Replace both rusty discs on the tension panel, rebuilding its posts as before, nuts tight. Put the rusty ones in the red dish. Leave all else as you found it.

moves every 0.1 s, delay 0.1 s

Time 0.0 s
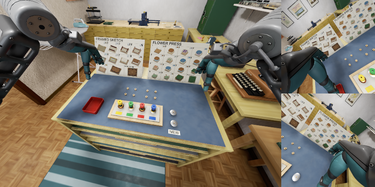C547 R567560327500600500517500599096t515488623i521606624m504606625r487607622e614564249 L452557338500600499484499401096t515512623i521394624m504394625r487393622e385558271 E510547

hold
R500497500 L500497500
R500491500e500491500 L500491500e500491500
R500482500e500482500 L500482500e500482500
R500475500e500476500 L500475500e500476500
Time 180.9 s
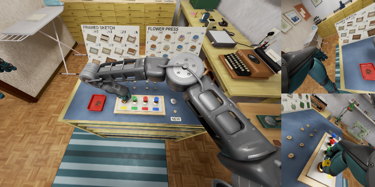C558 R479625318500600499600500498018t517530624i524563625m506564626r489543556e537559299 L401559294501600500540499409096t515512623i521394624m504394625r487393622e382561202 E476558

R500500500501443500500
R500500500501443501500
R500500500501444501500
R499500500500444500500
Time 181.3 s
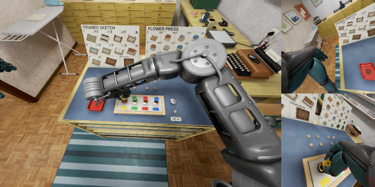C558 R479625318500600500570500571018t516530624i524563625m506564626r489543556e545549300 L401559294501600500540499409096t515512623i521394624m504394625r487393622e382561202 E476558

R499500500500444500500
R500500500500444500500e546490506
R500500500500444501500
R500500500500444501500
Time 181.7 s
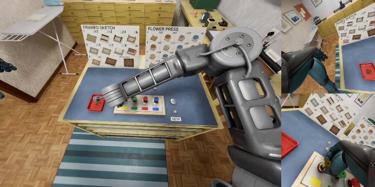C558 R479626318501600500498500600018t516530624i524562625m506564626r489543556e561544303 L401559294501600500540499409096t515512623i521394624m504394625r487393622e382561202 E476558

R500500500500444500500
R500500500500448500500e541506500
R500500500500455501500e529500497
R500500500499459501500
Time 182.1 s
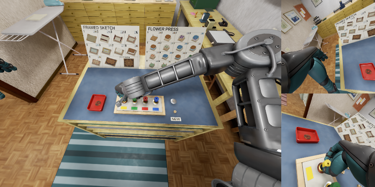C558 R479626318501600500429500571018t516530624i524562625m506564626r489543556e580546304 L401559294501600500540499409096t515512623i521394624m504394625r487393622e382561202 E476558

R500500500499464500500t499521493i498492497
R500500500500469500500t499516495i498494498m500490496
R499499500501479501500t499517495
Rt499516495m500491496
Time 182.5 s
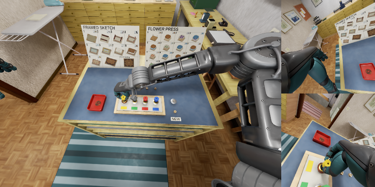C558 R479626318500600500404500528019t515529624i523562625m506564626r489543556e587549303 L401559294501600500540499409096t515512623i521394624m504394625r487393622e382561202 E476558

Ri499494498
Rt499517495
hold
Rt499508498i500497499m500496498
R500500501500501499500t500499500i500501500m500501500
R500500501500505499500t500497500i500503500m500503500
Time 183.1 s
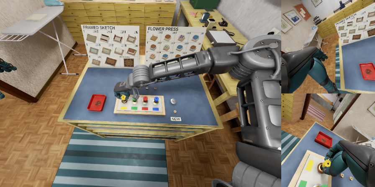C558 R479626318500600500404500526020t515528624i524563625m506564626r489543556e588549304 L401559294501600500540499409096t515512623i521394624m504394625r487393622e382561202 E476558

R500500500500510500500t500496500i500505500m500504500e496489497
R500500500500519500500t500495500i500507500m500507500r500499503e496495499
R500500500500528500500m500505500r501498506e496506503
R500500500500534500500t500498500m500502500r501497507
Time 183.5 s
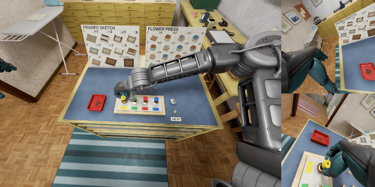C558 R479626318501600500411501545031t515524625i524569625m506570626r489543558e586547303 L401559294501600500540499409096t515512623i521394624m504394625r487393622e382561202 E476558

R500500500500541500500r500498506
R499500500500549500500r500499504
R499500500500553500500
R499500500500554500500
